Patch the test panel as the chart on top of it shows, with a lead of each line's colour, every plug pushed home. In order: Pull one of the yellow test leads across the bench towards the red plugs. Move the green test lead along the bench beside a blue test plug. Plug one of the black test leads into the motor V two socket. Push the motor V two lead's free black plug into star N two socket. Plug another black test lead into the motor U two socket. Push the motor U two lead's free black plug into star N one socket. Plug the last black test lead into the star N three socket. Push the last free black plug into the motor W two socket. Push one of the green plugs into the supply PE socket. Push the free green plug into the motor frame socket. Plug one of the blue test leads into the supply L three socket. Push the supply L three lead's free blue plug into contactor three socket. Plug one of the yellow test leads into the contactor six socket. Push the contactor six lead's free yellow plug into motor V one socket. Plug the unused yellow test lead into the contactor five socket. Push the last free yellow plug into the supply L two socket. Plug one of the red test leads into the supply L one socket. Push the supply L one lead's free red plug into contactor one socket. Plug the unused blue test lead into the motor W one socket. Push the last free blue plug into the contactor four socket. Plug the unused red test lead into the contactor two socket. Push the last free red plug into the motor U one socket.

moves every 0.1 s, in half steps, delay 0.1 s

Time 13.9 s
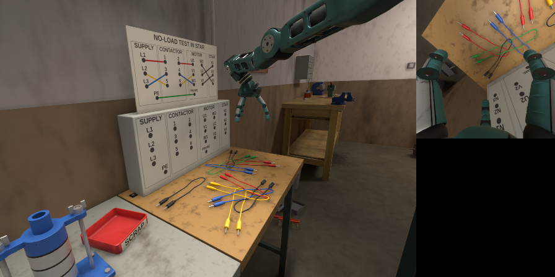C516 R546540473500600500404500527148t500416653i573542653m427542653e558473419

hold
B500500498
B500500494
B500500487
B500500480
R502500500 B500500473
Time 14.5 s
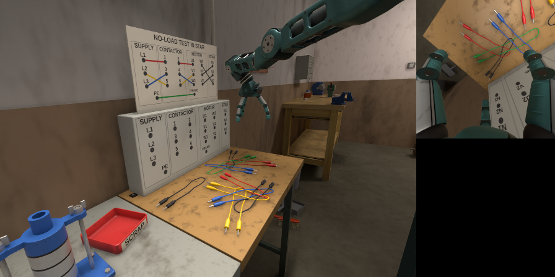C516 R549540474500600500404500529148t500416653i573542653m427542653e560473421

B500500466
R502500500 B500500460
B500500454
R502500500 B500500449
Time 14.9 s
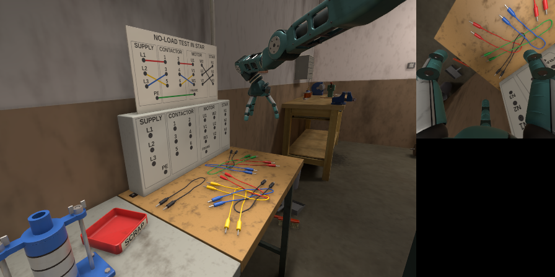C516 R561540479500600500407500537148t500416653i573542653m427542653e567474424

B500500444
B500500438
B500500433
B500500429
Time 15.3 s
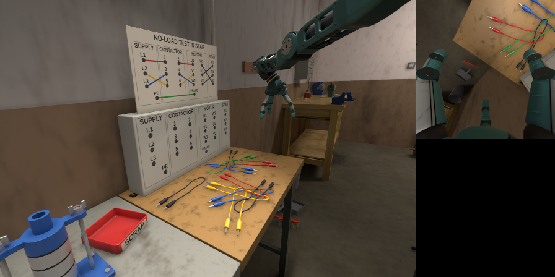C516 R584540486500600500414500551148t500416653i573542653m427542653e581474431

R502500500 B500500426
B500500422
B500500418
B500500415
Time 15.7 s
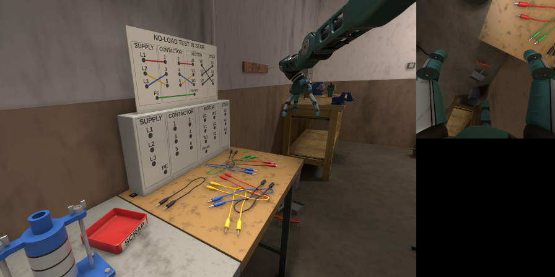C516 R616540489500600500427500568148t500416653i573542653m427542653e601473435

B500500413
B500500412
B500500410
B500500409
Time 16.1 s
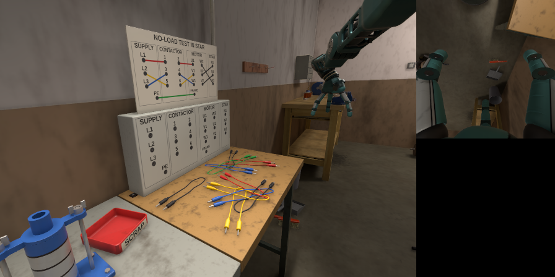C516 R653540484500600500446500584148t500416653i573542653m427542653e625473435

B500500409
B500500410
B500500411
B500500412
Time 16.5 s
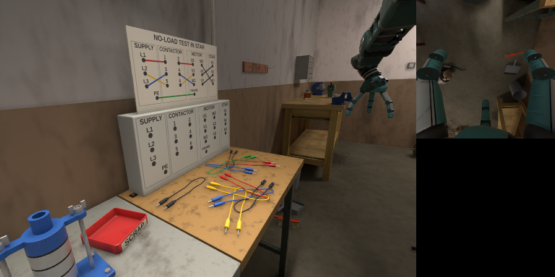C516 R688540469500600500469500595148t500416653i573542653m427542653e649473429

B500500414
B500500416
B500500419
B500500423
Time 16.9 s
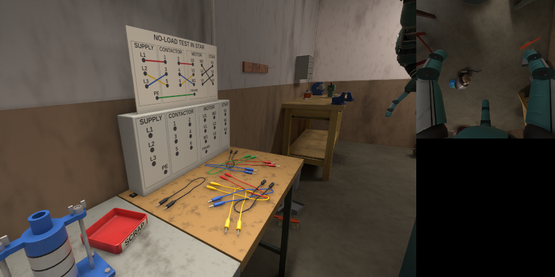C516 R718540446500600500494500600148t500416653i573542653m427542653e671473418

B500500427
B500500431
B500500435
B500500440
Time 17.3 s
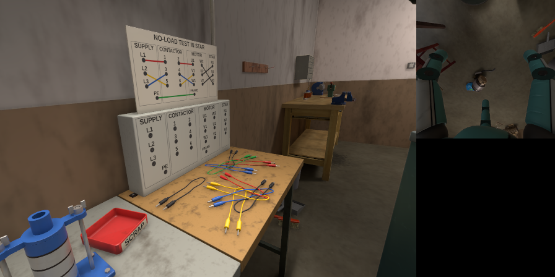C516 R738540422500600500515500599148t500416653i573542653m427542653e686473404

B500500445
B500500451
R498498502 B500500457
B500500463
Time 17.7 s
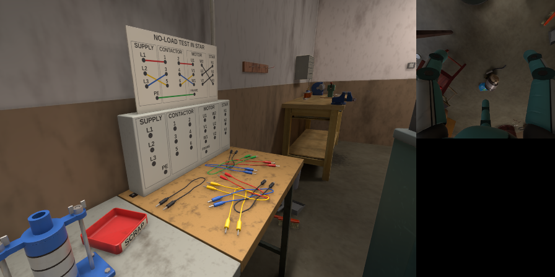C516 R751540398500600500532500595148t500416653i573542653m427542653e697474389

R500500502 B500500470
R500500502 B500500476
B500500483
R497500504 B500500489
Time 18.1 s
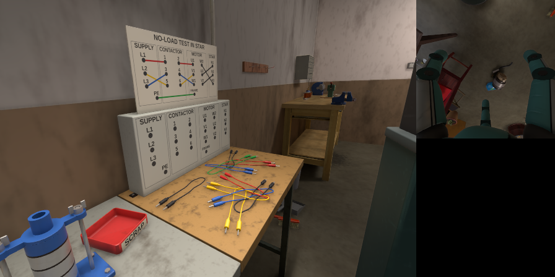C516 R755540388500600500539500592148t500416653i573542653m427542653e700473384

B502500496
B511500499
B526500500
B541500500
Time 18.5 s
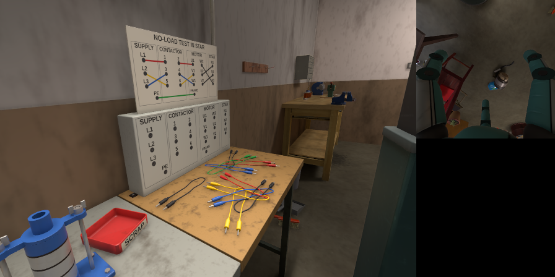C516 R756540386500600500541500591148t500416653i573542653m427542653e701474383

B551500500
B553500500
B546500500
B532500500
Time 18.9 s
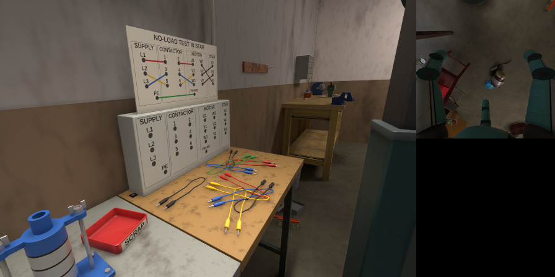C516 R764540404500600500541500591148t500416653i573542653m427542653e709474400

B514500500
B502500504
B498500510
B499500519
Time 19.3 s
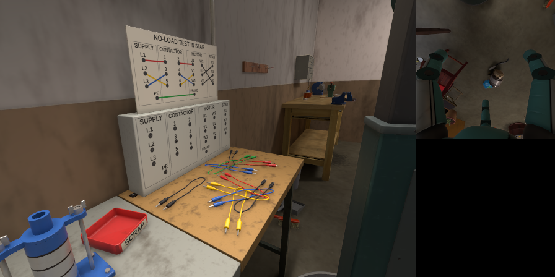C516 R768540412500600500541501591148t500416653i573542653m427542653e712474408

B500500527
B500500536
B501500543
R498498500 B500500549
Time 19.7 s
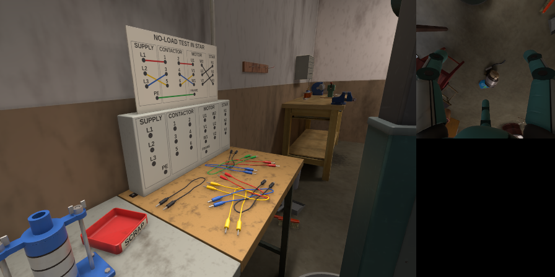C516 R764540422500600500534500594148t500416653i573542653m427542653e709474414

B500500555
B500500562
R500500502 B500500567
B500500572
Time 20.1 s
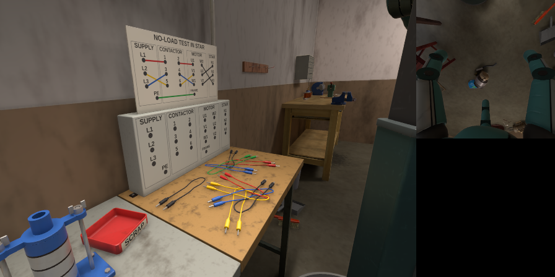C516 R753540442500600500519500598148t500416653i573542653m427542653e700473427

B500500576
R498498500 B500500581
B500500583
B500500586
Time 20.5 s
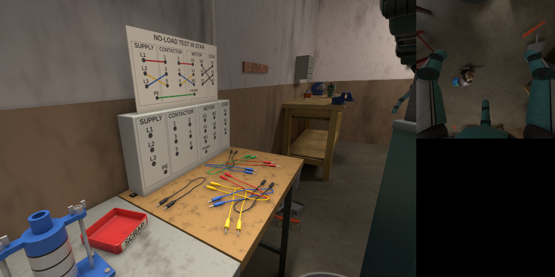C516 R730540472500600500495500600148t500416653i573542653m427542653e680473445

B500500588
B500500589
B500500588
R498500500 B500500588
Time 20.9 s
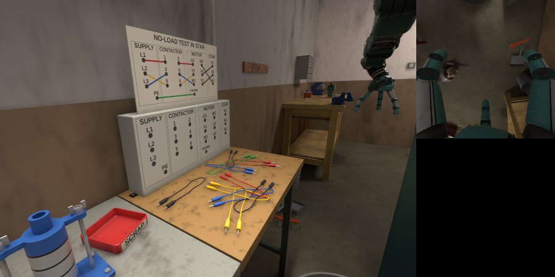C516 R704540492500600500473500596148t500416653i573542653m427542653e664473454

B500500587
B500500585
B500500582
B500500579
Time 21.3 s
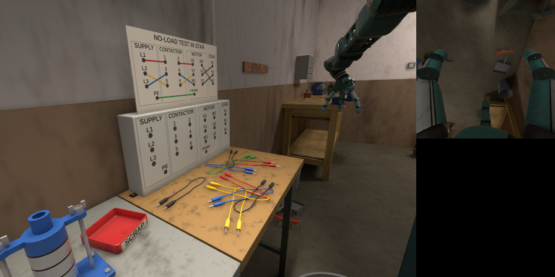C516 R666540509500600500448500585148t500416653i573542653m427542653e635473462

B500500575
B500500569
R502500500 B500500563
B500500558
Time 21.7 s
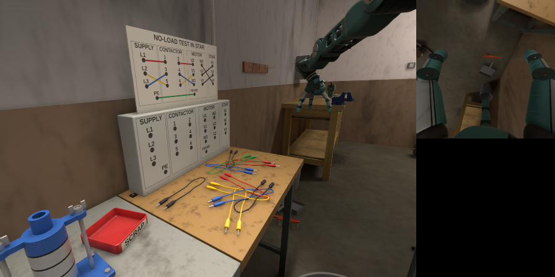C516 R638540514500600500433500574148t500416653i573542653m427542653e620473462

B500500552
R502500498 B500500545
B500500537
R502500498 B500500530
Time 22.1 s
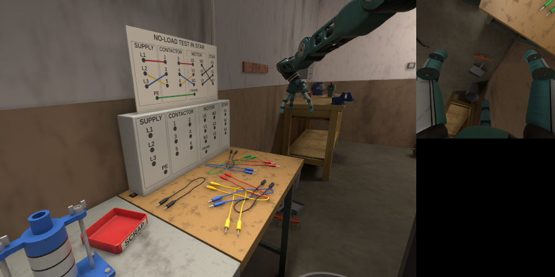C516 R614540514500600500422500562148t500416653i573542653m427542653e603473460

B500500522
R502500500 B500500514
R502500500 B500500506
hold
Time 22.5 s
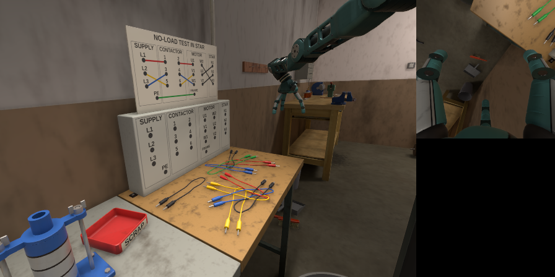C516 R606540513500600500418500558148t500416653i573542653m427542653e599474459

hold
hold
hold
hold
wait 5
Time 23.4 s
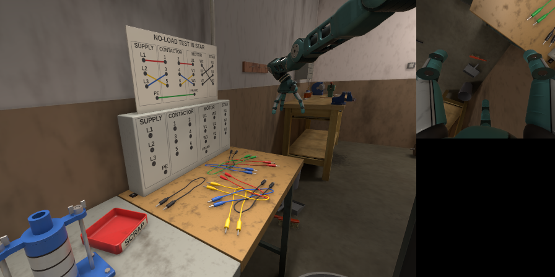C516 R606540513500600500418500557148t500416653i573542653m427542653e599474459

hold
R496510518512504502500
R491522535525510506500
R486536544537524511500
R482542544544538516500
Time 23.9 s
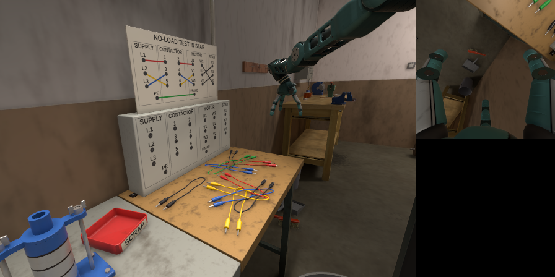C516 R604544520497599515423488563148t500416653i573542653m427542653e599480456

R481538536544550518500
R483530524541554522500
R486518516539556524500
R489510509535556527500
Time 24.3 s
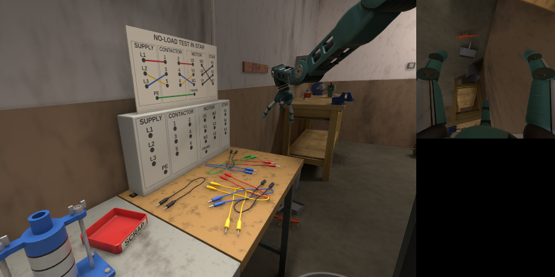C516 R601550526495591542449461577148t500416653i573542653m427542653e601493451

R492500501530558528500
R493494495528558532500
R494488487524558534500
R493484479519558535500
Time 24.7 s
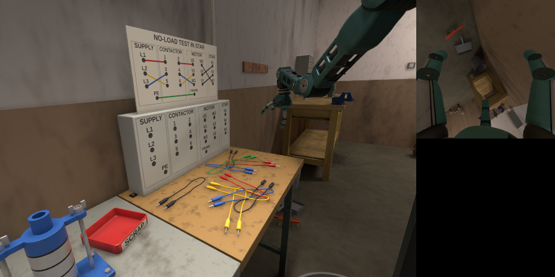C516 R599549526500577563499437577148t500416653i573542653m427542653e604509439

R492480471515558538500
R491478464510556542500
R489474460506554543500
R486472454502554545500
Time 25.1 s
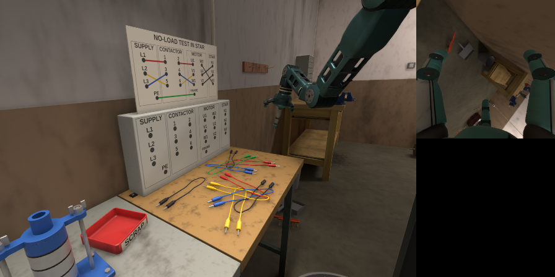C516 R597545520505573568540436565148t500416653i573542653m427542653e605516433

R481470447496552546500
R478468442491548549500
R471462446491546551500
R465456449489544553500
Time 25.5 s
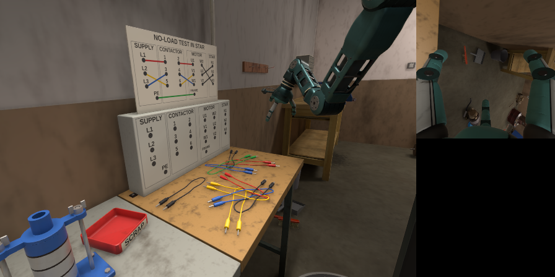C516 R593539509504576564579458545148t500416653i573542653m427542653e606522425

R458450450486538555500
R456446450484534554500
R452442449480530554500
R449438449476524555500
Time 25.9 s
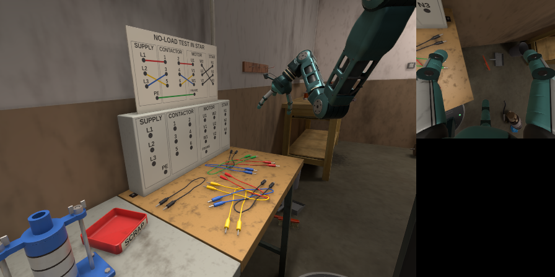C516 R584528499490581557597496523148t500416653i573542653m427542653e607525421

R445434448474518555500
R445430446473514553500
R445424446471508551500
R449424449471504549500
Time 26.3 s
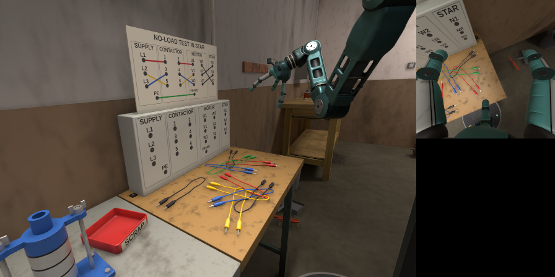C516 R570512486462582543592540506148t500416653i573542653m427542653e608524422

R459434458474500539500
R472450470480498528500
R484472484490498515500
hold
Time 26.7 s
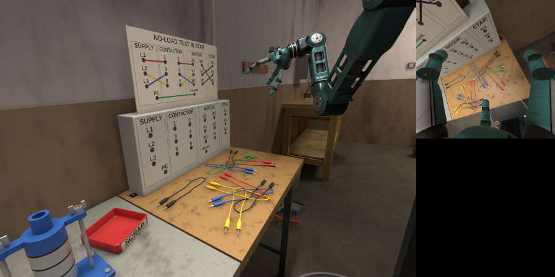C516 R563501479445577532581558500148t500416653i573542653m427542653e609522425

R498500500500500502500
hold
hold
hold
R495518491507496491500t500506500i495497500m505497500
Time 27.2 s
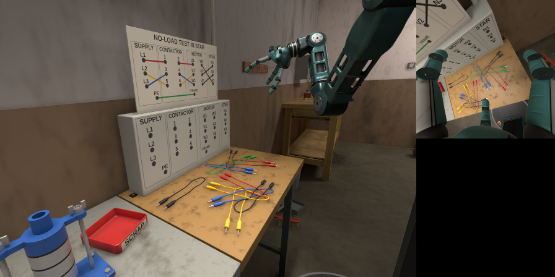C516 R563501479444577532581559500148t500416653i573542653m427542653e609522425

R486540482517492480500t500511500i491495500m509495500
R471564474527486467500t500511500i490494500m510494500
R460580470534480460500t500509500i491495500m509495500
R456584468536474457500t500506500i491495500m509495500
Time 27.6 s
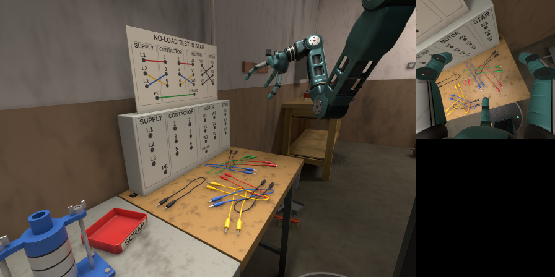C516 R561508476452580537587548510132t500426653i564537653m436537653e606525420

R458580468539470455500t500505500i491495500m509495500
R462574467538468457500t500505500i491495500m509495500
R465568463536464457500t500507500i491495500m509495500
R467560461534462458500t500508500i490494500m510494500
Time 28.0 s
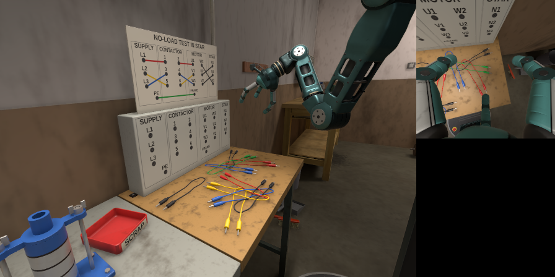C516 R551527469470580553592508539108t500434653i552530653m448530653e599532403

R467556459534458458500t500508500i490494500m510494500
R468552457534456460500t500508500i492495500m504498500
R468548457534454460500t500508500i496498500m504498500
R470544455531452462500t500508500i498499500m503498500
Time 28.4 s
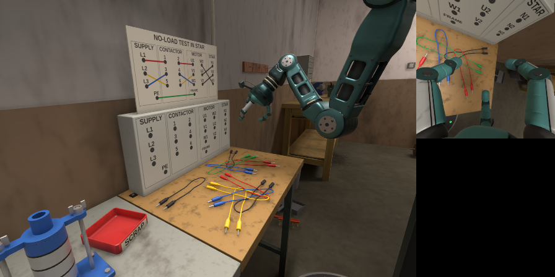C516 R545538461476573564573470562086t500444653i542524653m457525653e598535392

R472540454529450462500t500508500i499499500
R472538454527450463500t500510499i484491497m516491497
R472538452527450463500t500501500i499499500m501499500
R473536450527448465500t500500499m498501500
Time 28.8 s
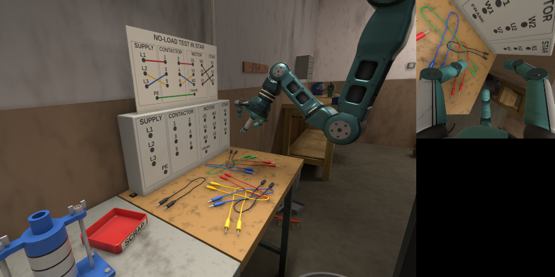C516 R540545453472567569541443571073t500454653i538522652m462522652e599536387

R475534450525446465500t500498500i507504501
R477534448525446465500
R479534449523446465500
R481534447523446465500
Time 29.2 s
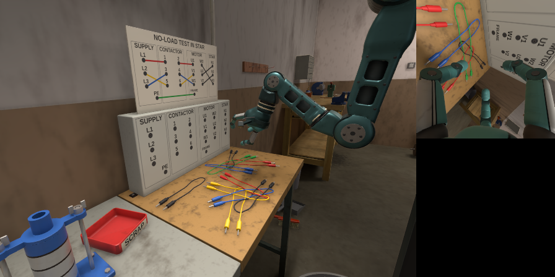C516 R534552443462562569498425566075t500454652i539523653m461523652e602537381

R483534447523444465500
R483534445523444467500
R485532445521444467500
R487532446521444467500
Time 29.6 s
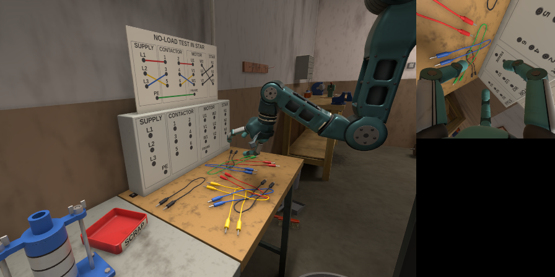C516 R530559431451561562456421544075t500453652i540523653m460523652e605537378

R491532448521446465500
R495532449521446465500
R497532449521446465500
R501532450521446463500
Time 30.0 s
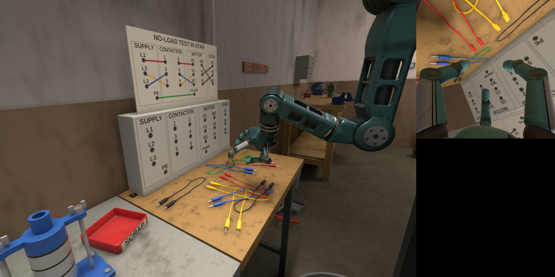C516 R528567419445567550425434504075t500453652i540523653m460523652e608537376

R505532450521446463500
R507530452521446463500
R510530455522446461500
R512528459522448461500
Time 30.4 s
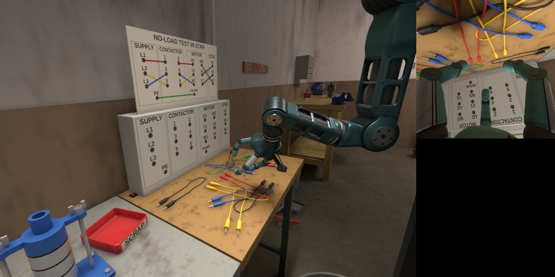C516 R529573410446574540416455469075t500453652i540523653m460523652e609537376

R514526459524450459500
R515524462524450459500
R517520466524450459500
R520518470526452457500
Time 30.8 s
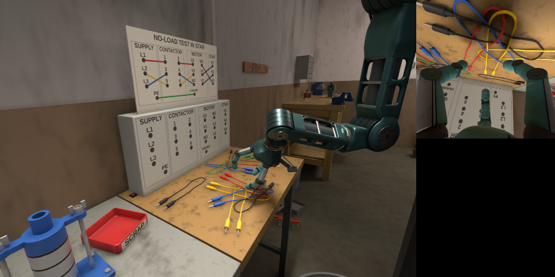C516 R532579401455582535426487434075t500453652i540523653m460523652e610537376

R520514470528452455500
R520510472528454455500
R519506476530456456500
R517502478532458456500
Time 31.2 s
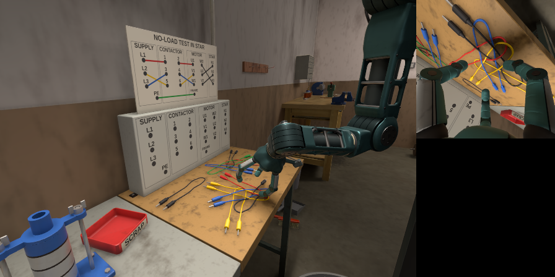C516 R537582395471587540458526413075t500453652i540523653m460523652e609537376

R515498478534458456500
R511492477536458459500
R507486477538458459500
R502480474540460459500
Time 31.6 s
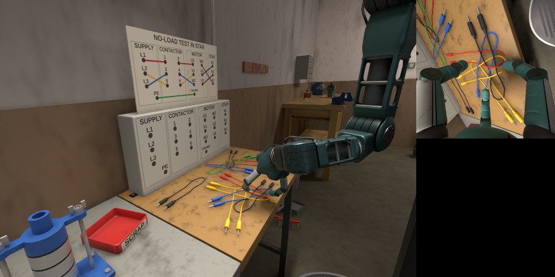C516 R540581391482583553492552415075t500453652i540523653m460523652e607537376

R500476474542464461500
R497478475535470468500
R497482481525478477500
R497490490514488490500
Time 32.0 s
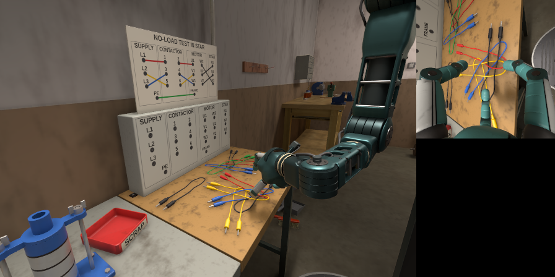C516 R540576386487570570529571435075t500453652i540523653m460523652e604537373

hold
R500500500500500500500
hold
hold
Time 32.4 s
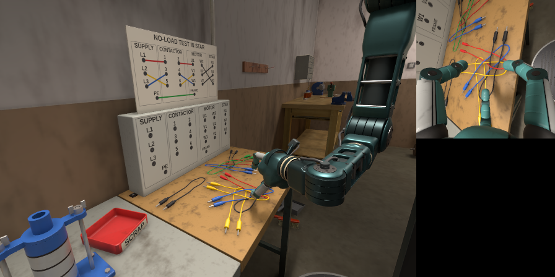C516 R540575385487566574536573441075t500453652i540523653m460523652e604537372

R501490496494496499500t500506496i495497494m505497495
R497480494484496500500t500510490i490494486m510494487
R484482496470506498500t500512486i489494485m511494485
R466494499456520496500t500511488i490494489m509495489
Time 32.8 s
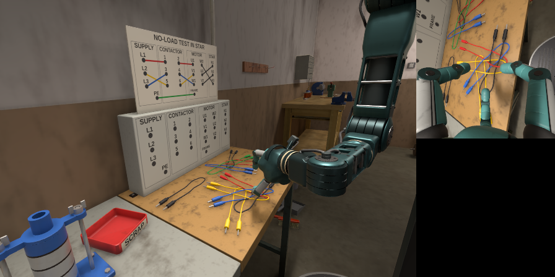C516 R539573384486571569537568437057t500462646i532518644m468518644e605537374

R454510500450528495500t500509493i491495495m509495495
R449520501448532497500i491495499m509495499
R449528503450532499500t500503500i496498500
R449532505451532501500t500504500i496498500m505497500
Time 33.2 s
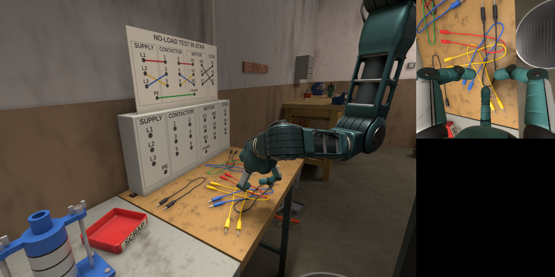C516 R529577383501593537520536409033t500472636i520512636m480512637e593536370

R453542508451530505500t500505500i496498500m504498500
R456548508453528508500t500506500
R469550504463520507500
R482544502475512505500t500501500
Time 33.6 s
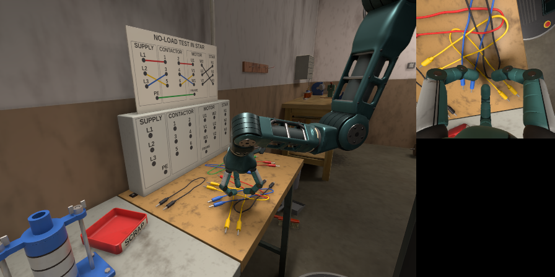C516 R520586384501600505501505400023t500479637i517510636m483510637e585534373

R492528501489506505500t500504497i493496496m507496495
Rt500501500i499500500m500500499
R502500498500500500500t500503498i496497497m504498497
Rt500500501i503502502m497502502
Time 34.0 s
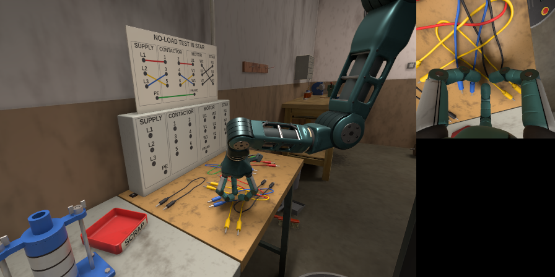C516 R519590384500600500498500400017t500481635i514508635m486508634e584534373

R500500500500500500500t500500501
hold
hold
hold
R498512500
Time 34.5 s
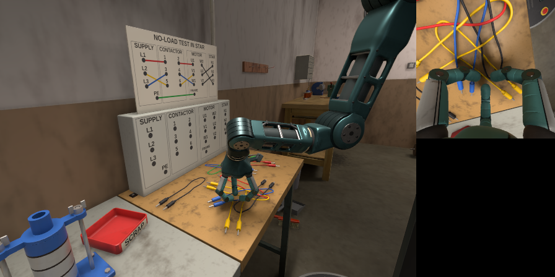C516 R519590384500600500498500400021t500481636i516509636m484509636e584534373

R496524499
R496528497
R498522498
R500516500
